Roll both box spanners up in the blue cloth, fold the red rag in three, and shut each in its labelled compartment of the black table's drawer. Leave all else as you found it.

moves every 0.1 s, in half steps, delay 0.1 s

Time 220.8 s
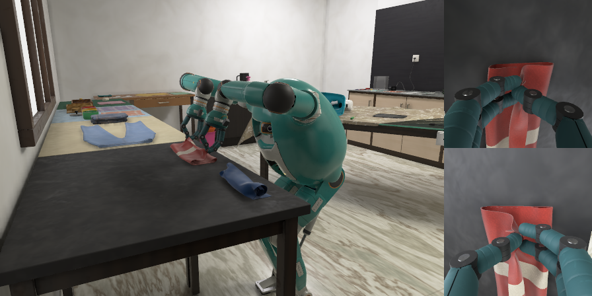C513 R463571611466593485585537537000t500496641i512509645m488508645e455514690 L486572557466593485415463463000t500501640i512496644m488494645e542520499

R510504504t500493501i500504499m500504499 L510504504t500510502i500492500m500494499
R506500502500500500500t500479505i500515502m500516502 L506500502t500524505i500480502m500482501
R506500502t500475505i500518502m500518502 L506500502t500527506i500478503m500480502
R512500504502500496500t500482504i500514502 L512500506502500496500i500483502
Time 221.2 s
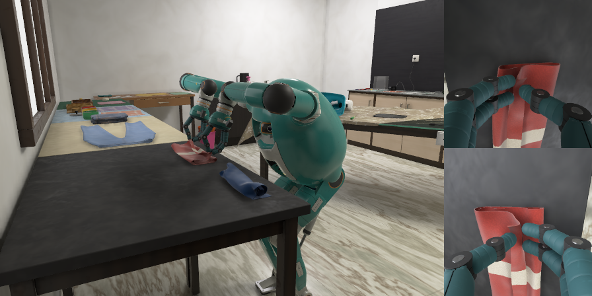C513 R465572612466593485585538537015t500484644i512517646m488516645e455514690 L488573558466593485415463463014t500516643i512484645m488484645e542520499

R520500509504500490500t500493501i500506500m500506501 L520500511504500492500t500507501i500493501m500493501
R530500513506500486500 L530500513506500486500
R536498515508500482500 L536498515509500480500
R526478511511500476500 L526478513511500476500
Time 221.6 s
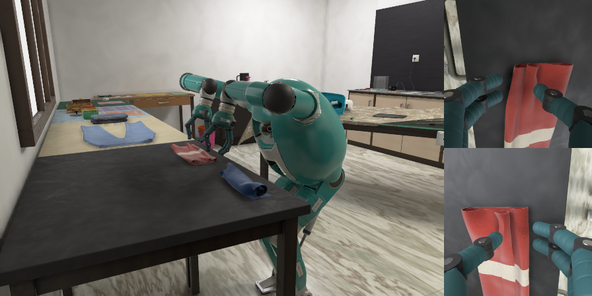C513 R470572615473596488588530538036t500473646i512526646m488526647e455514690 L493573560473596488412470462037t500528646i512474647m488474646e542520499

R510458504511500474500 L514458508511500474500
R500454500509500478500 L504454504511500478500
R498462498506500482500 L500462500508500482500
R498478498504500490500 L498478498
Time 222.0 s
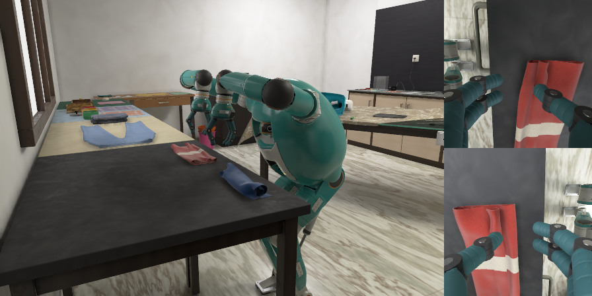C513 R473564616489599495591512539036t500473646i512526646m488526647e456511690 L496565561489599496409489461037t500528646i512474647m488474646e541517500

L500492500
hold
hold
hold
hold
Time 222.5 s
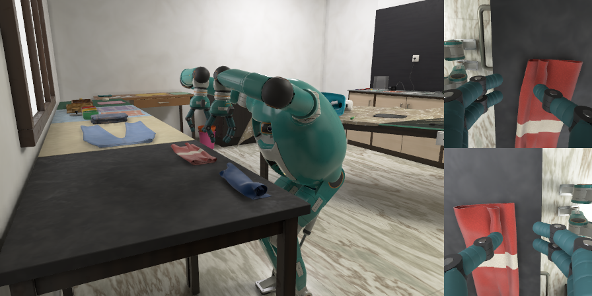C513 R473562616492600496591509539036t500473646i512526646m488526647e456511690 L496563561492600496409491460037t500528646i512474647m488474646e541516500

hold
R498502502
hold
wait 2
R488510488502500498500t500505500i500496500m500495500e498500490 L482510498502500496500t500495500i500505500m500505500
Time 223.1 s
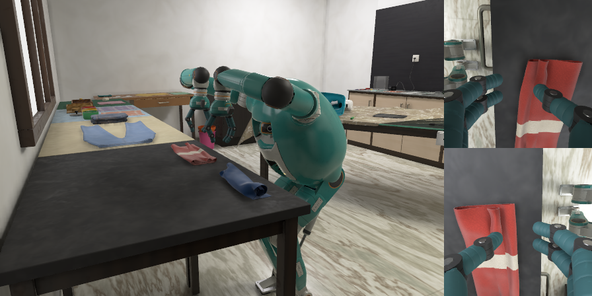C513 R473563616492600496591509539036t500473646i512526646m488526647e456511690 L496563561492600496409491460037t500528646i512474647m488474646e541516500

R475520473502500494500 L462520497502500492500
R457530457504500490500t500505500i500496500m500495500 L440532496504500490500t500495500i500505500
R447538449504500488500t500504500i500496500m500496500 L424538498506502490500t500499500i500501500m500501500
R447542449504502488500t500504499m500496499 L426542498506502488500t500491497i500507498m500506498e455524527
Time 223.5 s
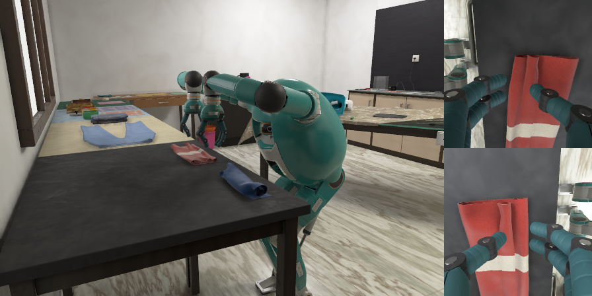C513 R466568609497600499592503540027t500478646i512522646m488521647e455513685 L487568561498600499408497460027t500522645i512478647m488478646e536520502

R453542455504502490500t500513496i500491498m500490497 L436540496504500490500t500498500i500502500m500503500
R473536473t500503499i500499500m500497499 L462536497t500492497i500507498m500506498
R490532490t500497501m500502501 L486532500500500500500t500502501i500499501m500500501
R498524498500500500500 L498524502
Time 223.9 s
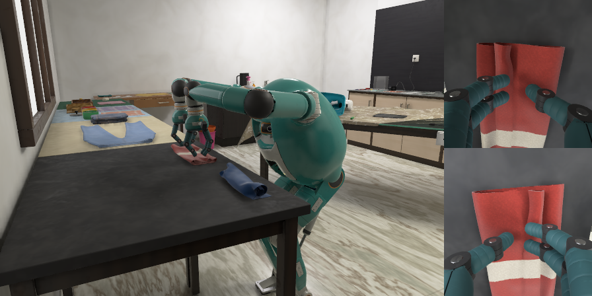C513 R458576601504600502592496539013t500485644i512517646m488515645e453520676 L476577561504600501408504461017t500517644i512483646m488483645e528525507

R500518500i500501501 L500518500t500504502
R500510500 L500510500
hold
hold
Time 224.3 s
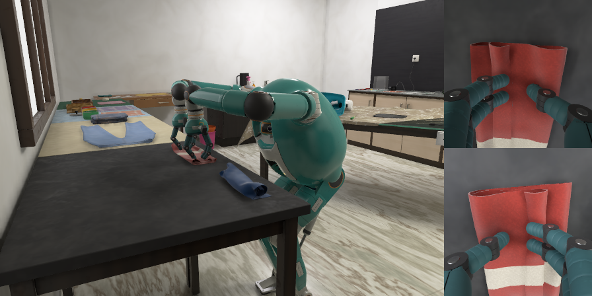C513 R458579601504600502592496539020t500481645i512518646m488518646e453522675 L476580561504600501408504461021t500519645i512481647m488481646e528527507

Ri500502501 L500504500
R500506502t500495501i500506501m500506501 Lt500505501i500495500m500495501
R504506502t500494501i500507501m500507501 L504504500t500506501i500494500
R506506504500500500500t500493501i500508501m500508501 L506504502t500507500i500494500m500494500
R508506506t500489501i500512501m500512500 L508506502t500511500i500490500m500490500
R510506506500500502500m500511500 L510506502500500500500i500491501
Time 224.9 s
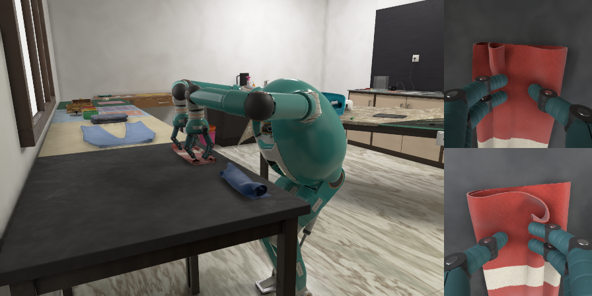C513 R459579601503600501592496539025t500478645i512521646m488520646e453522676 L476580561503600501408503461026t500522645i512479646m488479646e528527507

R510506506t500486500i500514500m500516500 L510504502t500515501i500485501m500486500
R508506506i500511500 L510504502t500513501i500485501
R508506504t500484500i500513500m500515500 L510504502500500502500t500516501i500481501m500489500
R508504504500500500500t500485500i500505500m500515501 L508504502t500515500i500485500m500496500
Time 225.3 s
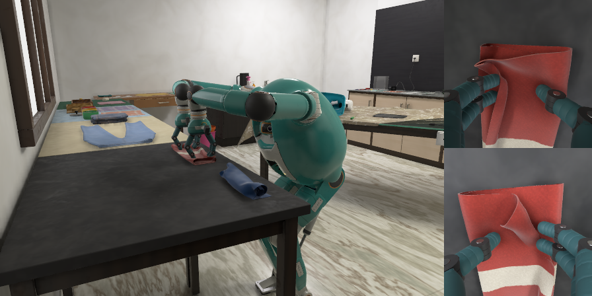C513 R461579602502600501592498539047t500468645i512534647m488531645e453522677 L478580562503600501408503461048t500532645i512469646m488466646e529527506

R508504504t500484499i500507500m500512500e500496506 L508504502t500514499i500495500m500497500
R510506504t500486499i500509500m500512500e500496504 L508504502t500514499i500498500m500496500
R510504504500500500500t500489499i500509500m500512500e502496504 L508502502498500500500i500501500
R510504506t500490499i500512499m500515499 L508502502t500511499i500497500m500493500
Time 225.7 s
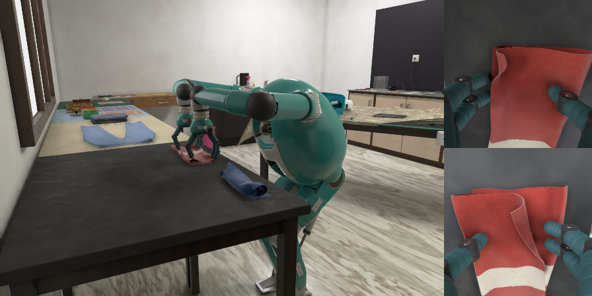C513 R462579603502600500592498539072t500452644i512541646m488542646e453521677 L480580562502600501408502461072t500548644i512457646m488461646e530527506

R510504506t500494500i500510500m500513500 L508502502t500507500
R510502506500498502500t500500501i500511499m500514499 L508502502t500507500i500495500m500493500
R508502506t500505501i500503500 L510500502500500500500i500495500m500494500
R508500504t500506502m500506500 L510500502t500502500
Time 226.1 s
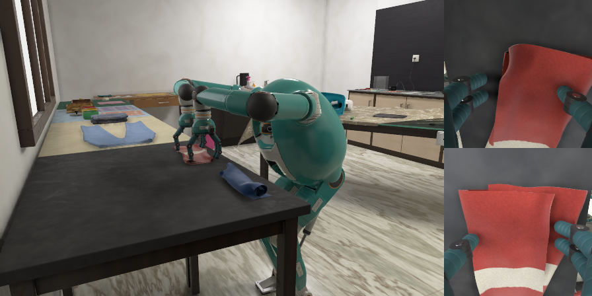C513 R464580604502600500592498539093t500443644i512553646m488555646e453521678 L482580563501600500408501461087t500558644i512454646m488454646e530527505

R506490502t500506501i500498501m500501501 L504490502t500499501
R504480502t500512501i500491502m500490502 L502478500t500497501
R504468508498500502500t500522498i500482500m500479501 L506466498500500502500t500494501
R508458514498500504500t500532494i500473498m500470499 L516460496498500504500t500494501
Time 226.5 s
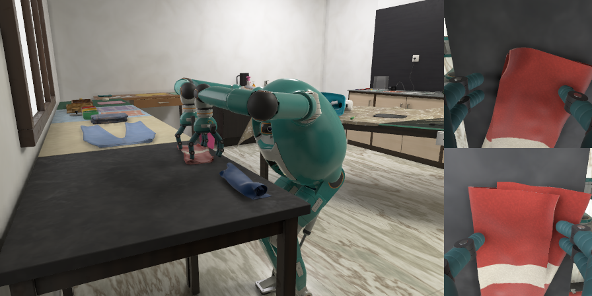C513 R465578605501600500592499539085t500452646i512552647m488557646e453520679 L483578563501600500408501461091t500558645i512451646m488450646e531525505

R511450526498500508500t500529493i500476497m500474498 L528450495498500506500t500495500
R517446534498500508500t500479502i500512501m500510500 L538446491496500508500t500497500
R515454532498500508500i500521501 L534456491496500508500
R511466522498500506500i500520501m500518500 L524468493498500506500
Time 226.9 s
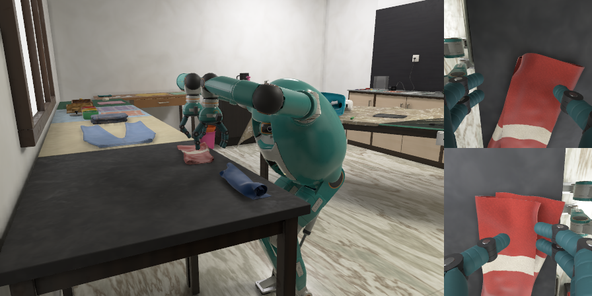C513 R468567610496600498592504539036t500477643i512530646m488532646e455514684 L489568562496600498408496461085t500552645i512451646m488450646e535520503

R506484512 L512484496
hold
L500500500
hold
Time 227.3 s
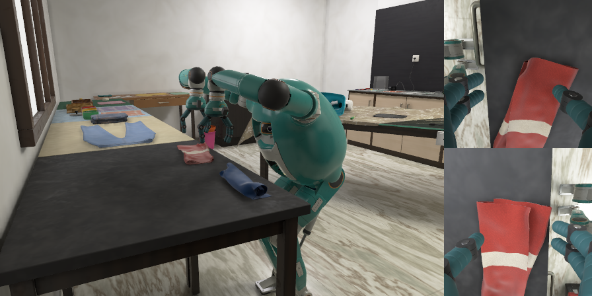C513 R469563613494600497592507539083t500449646i512549647m488549646e456512688 L492564561493600497408493461084t500552645i512451646m488450646e538518501

Rt500506500i500496500m500495500
R500504500500500498500t500514500i500489500m500488500e502494502
R502508500502502494500i500488500m500487501
R504514500504502492500t500508499i500488499m500488500
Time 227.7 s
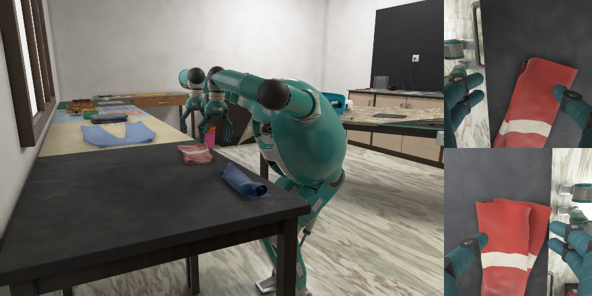C513 R469563613495600497592506539068t500458646i512543647m488542646e456511688 L492563561494600497408493461084t500552645i512451646m488450646e538517501

R504520500504500488500t500505500i500488500m500488500
R504520500504500488500t500511500i500488500m500488500
R504520500504502488500t500512500i500488500m500488500
R506522500506502488500t500512500i500489500m500493500
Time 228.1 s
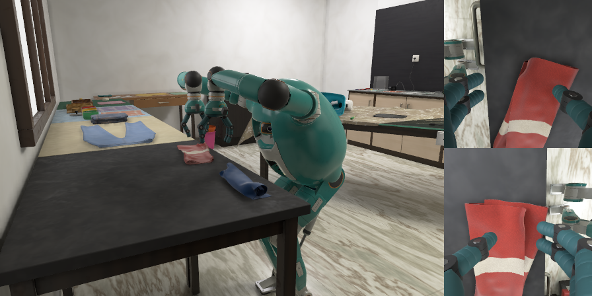C513 R470567613503600501592497538043t500468646i512529647m488528647e455513686 L492564561494600497408493461084t500552645i512451646m488450646e538517501

R504520500504502488500t500506500i500495500m500494500
R504520500504502488500t500505500i500496500m500496500
R504520500504500488500t500508497i500494498m500493498
R502520500504500492500t500502500i500498500m500498500
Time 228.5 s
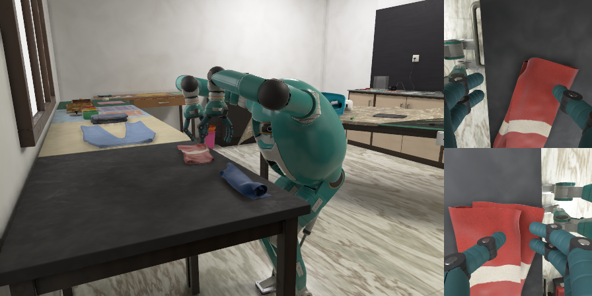C513 R472572613512599505592487537026t500477646i512521647m488521647e454517685 L492563561494600497408493461084t500552645i512451646m488450646e538517501

R502520500
R502522500m500502501
R500522500
R500520500
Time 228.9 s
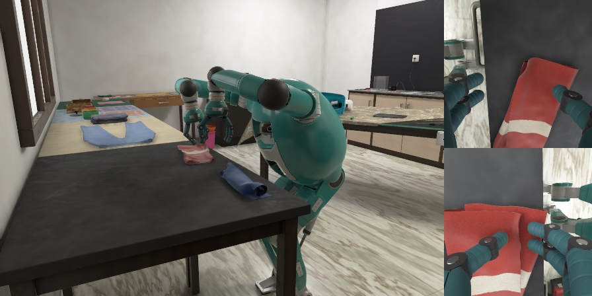C513 R472576613514599506592485536024t500479646i512520646m488520647e453520684 L492563561494600497408493461084t500552645i512451646m488450646e538517501

R500516500t500501500m500499500
R498508498500500498500t500506498i500496499m500496499
R496506498502500494500t500513495i500490497m500489496
R494504498502500492500t500523490i500481493m500481493
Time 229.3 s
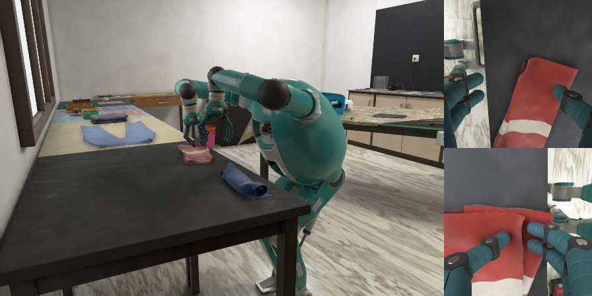C513 R472579613515599506592484536018t500483644i512518646m488518646e453521684 L492563561494600497408493461084t500552645i512451646m488450646e538517501

R494502498502500494500t500523488i500480492m500480492
R496500498502500494500t500493505i500504503m500504503
R494500498502500494500t500497503i500501502m500501502
R492500498502500494500t500510496i500491497m500491497
